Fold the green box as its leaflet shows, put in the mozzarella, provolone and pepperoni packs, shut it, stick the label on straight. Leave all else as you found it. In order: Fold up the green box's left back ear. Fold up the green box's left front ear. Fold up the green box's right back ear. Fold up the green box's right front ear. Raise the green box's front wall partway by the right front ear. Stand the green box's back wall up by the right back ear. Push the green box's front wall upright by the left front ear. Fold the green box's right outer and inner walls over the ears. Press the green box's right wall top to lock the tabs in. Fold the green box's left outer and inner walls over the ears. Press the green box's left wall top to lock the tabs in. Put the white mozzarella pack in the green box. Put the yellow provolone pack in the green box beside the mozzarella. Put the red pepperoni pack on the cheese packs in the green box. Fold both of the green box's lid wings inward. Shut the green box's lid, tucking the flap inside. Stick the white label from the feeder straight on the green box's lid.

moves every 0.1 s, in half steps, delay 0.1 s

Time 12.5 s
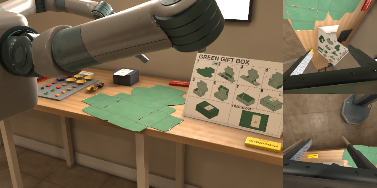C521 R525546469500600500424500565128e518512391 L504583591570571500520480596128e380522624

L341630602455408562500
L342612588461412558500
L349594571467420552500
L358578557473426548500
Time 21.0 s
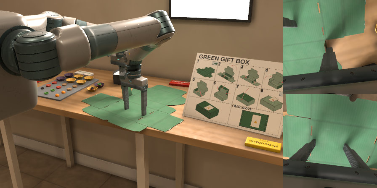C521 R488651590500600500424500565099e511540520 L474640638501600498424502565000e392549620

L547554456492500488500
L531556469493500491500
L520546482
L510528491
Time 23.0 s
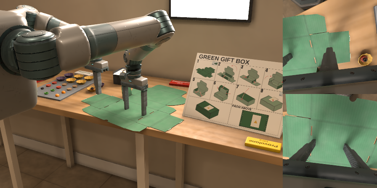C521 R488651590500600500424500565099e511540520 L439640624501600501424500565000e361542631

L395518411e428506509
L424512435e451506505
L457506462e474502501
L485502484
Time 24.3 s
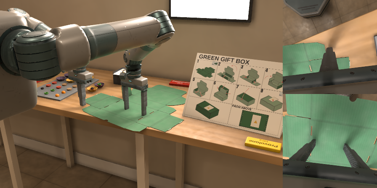C521 R488651590500600500424500565099e511540520 L423650610500600500424500565000e349546633

L511498487
L510484491
L510466491
L514448486
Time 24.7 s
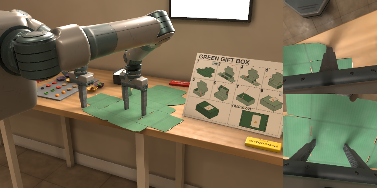C521 R488651590500600500424500565099e511540520 L424651609500600500424500565000e351547632

L523438479e515464499
Re492514505 L532436472e527462497
L541442464
L548454458
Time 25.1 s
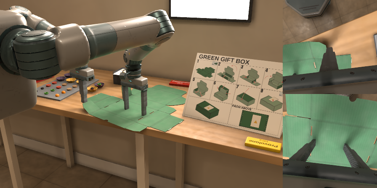C521 R488651590500600500424500565099e511540520 L426643607499600500424499565000e353542632

L557480451497500497500
L564510445496500494500
L567532442495500492500
L564534443491500490500
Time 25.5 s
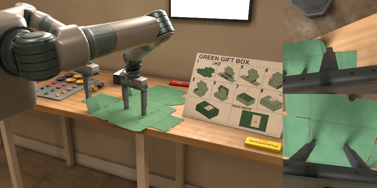C521 R488651590500600500424500565099e511540521 L434638600500600499424500565000e361540631

L557544447490500488500e543542489
L549554455490500488500
L534554468
L520546482
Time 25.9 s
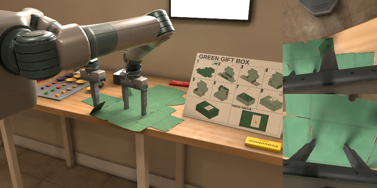C521 R488651590500600500424500565099e511539521 L443644592506600495424508565000e368546629

L510530491
L503510497
L492480505503500503500
L481454516506500507500
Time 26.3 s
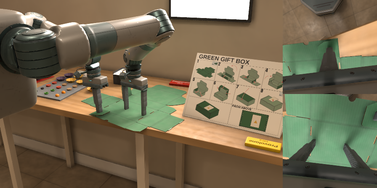C521 R488651590500600500424500565099e511539521 L446650590507599493424510565000e370551629

L464438531507500509500
L449438543507500509500e463448512
Re497516501 L438450551507500509500e450454513
R503510493500500500479 L439460558507502509510e446460512
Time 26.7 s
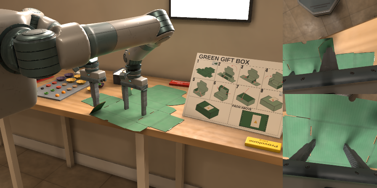C521 R488651590500600500424500565099e510539521 L441642594504600497424505565000e367545630

R519480488 L474458574e463468507
R543450482500500500476 L520452582504510501512e494470500
R577442482 L563452571502536494500
R603452482500500500481 L584460549502566488503
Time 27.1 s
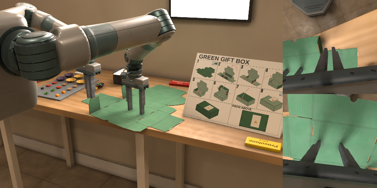C521 R490649589501600500424501565058e512538519 L436636605501600499425501566015e360539631

R623476480 L594468527502588484500
R632490484500500500480 L598476518503598482509
R634498485 L597486505503600482500e549514489
R633500487500500500481 L595496493503602480521
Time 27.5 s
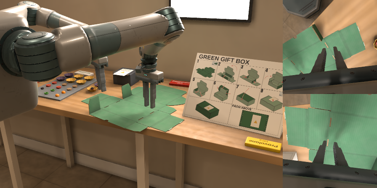C521 R508643587500600500424500565019e518537511 L450630612507600498458505591027e365538630

R634502485 L587510473503602480500
R627502486 L580524458502604479520
R592500488 L576534446502604479500e554552482
L571544442502600479517e557554479
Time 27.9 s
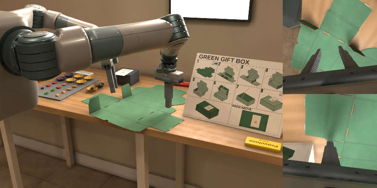C521 R530643585500600500424500565000e521542507 L464631609515599492514506599068e373542628

L559562447503584482500
L541578460501562485500
L522566476501538492500
hold
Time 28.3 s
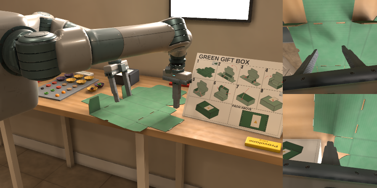C521 R536643584500600500424500565000e522543506 L475640601519597484559502581085e381551625

hold
hold
L499500497
hold
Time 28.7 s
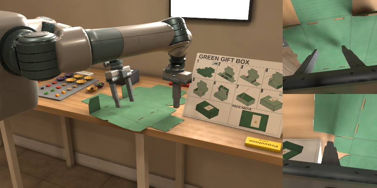C521 R536643585500600500424500565000e522543506 L476645600519597483565501576085e382555624

hold
hold
R496498499 L497496497
hold
R496498499
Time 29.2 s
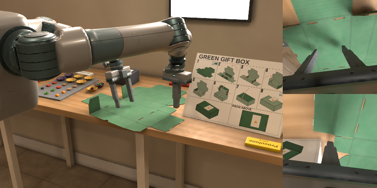C521 R536643585500600500424500565000e522543506 L476645600519597483565501576085e383555624

hold
hold
R502520501500498500500 L500514500
R503538503e484534520 L503528499501498498500
R503548503e482542525 L503542499
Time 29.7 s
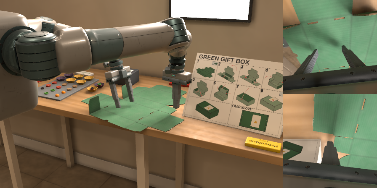C521 R536645585500600500424500565000e522544507 L476646600519597483565500576085e383555624

R499544504e483536523 L503542499
R492528505 L501532498500498500500
R485514507
R488498508
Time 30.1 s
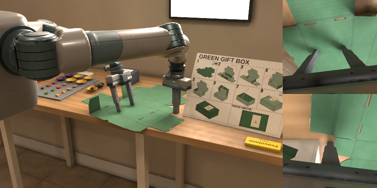C521 R536651586500600500424500565000e520548509 L477650600520597483565500576085e383558623

R491488507
R490468509
R486448514502498501500
R478436519
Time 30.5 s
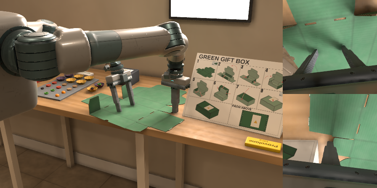C521 R535649586501600499424501565000e519548510 L477650600519597483565500576085e384558623

R469436527
R457442533
R449454538
R442482546503500503500
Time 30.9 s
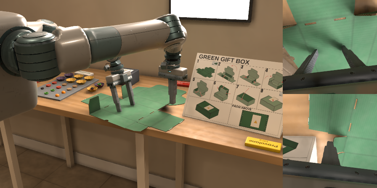C521 R531639590501600499423501564000e519542511 L477650600519597484564500576085e384558623

R433510554504500506500
R434530556505500508500
R436534555507500509500
R442544546511500511500
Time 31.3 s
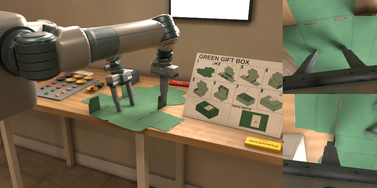C521 R521640598498600501423498564000e514543517 L477650600520597483564500576085e384558623

R449554538511500511500
R467554526
R479546516504500506500
R489530506
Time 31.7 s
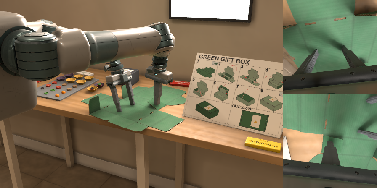C521 R514648604493600506424491564000e511550520 L477650600520597483564500576085e384558623

R497512501
R507484492499500497500e499482504
R520458482494500493500e504464501
R538440467491500490500
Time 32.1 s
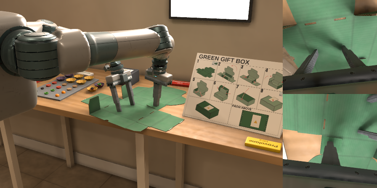C521 R513649604493600506424490564000e510552521 L477650600520597483564500576085e384558623

R553438456491500490500
R561448446493500491500
R562462438495500492500
R537476414496500494500
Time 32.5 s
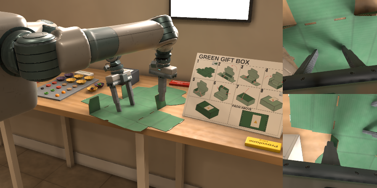C521 R522640598498600502423497564000e513543518 L477650600520597483564500576085e384559623

R505488391
R473500374e559448407
R453506371e552452408
R438512371497500501500
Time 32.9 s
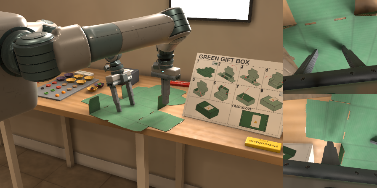C521 R523638581501600501423500564000e522536505 L477650600520597483564500576085e384559623

R431518373e540484417
R428520374e540506417
R427520376e534506421
R427518376e532510422
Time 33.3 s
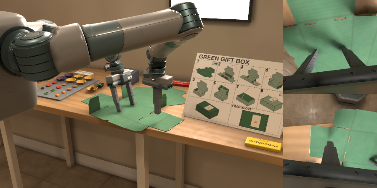C521 R512641561501600500423500564000e530531491 L477650600520597483564500576085e384558623

R429518383e528526425
R448512416e522528442
R471508453e513524466
hold
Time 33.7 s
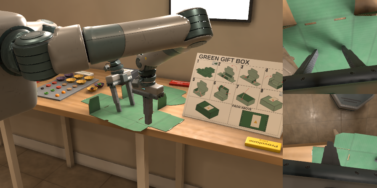C521 R502643544501600501423500564000e534533478 L477650600519597483564500576085e384558623

hold
hold
hold
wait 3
R502500501
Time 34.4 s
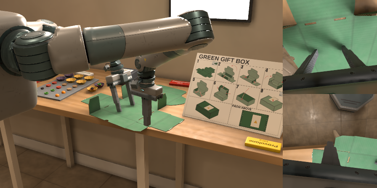C521 R501644543500600500423500564000e535535477 L477650600519597484564500576085e384558623

hold
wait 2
R497518501
R497538501
R497548503
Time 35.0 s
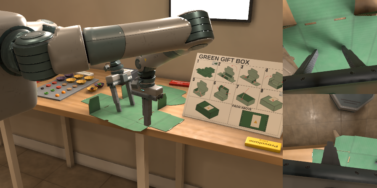C521 R502644543500600500423500564000e535535477 L477650600519597484564500576085e384558623

R494546504
R491530507
R486516510
R488498508
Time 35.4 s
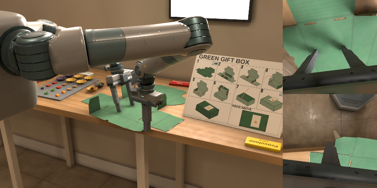C521 R501651544500600500423500564000e535540479 L477650600519597484564500576085e384558623

R491484507
R493466508
R488450510
R478440517e492462514
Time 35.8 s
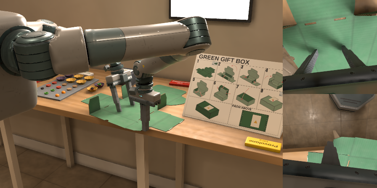C521 R500650545500600500423501564000e534539481 L477650600519597484564500576085e384558623

R471438525
R462442533
R453454540
R443482549503500503500
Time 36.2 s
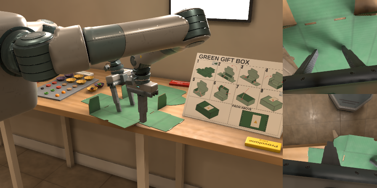C521 R497640547501600499424501564000e533533483 L477650600519597484564500576085e384558623

R436510555505500504500
R434530556506500507500
R434534554509500510500
R441544548511500511500e485540539
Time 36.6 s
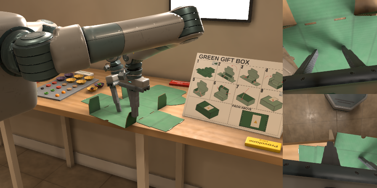C521 R487639555499600501423499564000e530534491 L477650600519597483564500576085e384558623

R451556539510500512500
R466556528507500509500
R479548516
R491530507
